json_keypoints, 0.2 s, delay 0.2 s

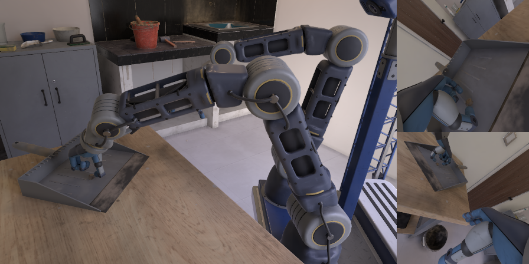R 545 -146 81, 0 0 -100, 100 0 0, 81, tips 13 -10 103, 18 89 104, 3 90 105, -11 90 102. L 765 97 16, 0 0 -100, -91 42 0, 21, tips 13 -16 91, 14 -63 91, 5 -37 62, -8 -34 55. Camera 464 690 451, 4 -89 -45, -100 -6 2
{"right": {"points": [545.7, -146.4, 201.1, 495.1, -146.4, 81.2, 595.7, -146.5, 81.0], "thumb": [12.5, -10.3, 103.3], "index": [17.8, 89.0, 104.3], "middle": [3.3, 89.6, 105.3], "ring": [-10.6, 89.9, 102.2]}, "left": {"points": [764.3, 97.0, 136.1, 745.9, 105.2, 16.0, 783.4, 87.9, 16.2], "thumb": [13.4, -15.8, 90.8], "index": [13.9, -62.9, 91.2], "middle": [5.2, -36.5, 61.8], "ring": [-8.3, -34.2, 54.9]}}

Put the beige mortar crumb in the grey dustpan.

{"right": {"points": [545.6, -146.4, 201.0, 495.2, -146.4, 81.1, 595.8, -146.4, 81.0]}, "left": {"points": [750.1, 98.1, 201.9, 724.1, 109.9, 81.8, 776.8, 85.5, 82.0], "thumb": [12.4, -4.0, 96.8], "index": [12.7, -73.2, 97.5], "middle": [5.2, -37.1, 61.2], "ring": [-8.3, -34.2, 55.1]}}
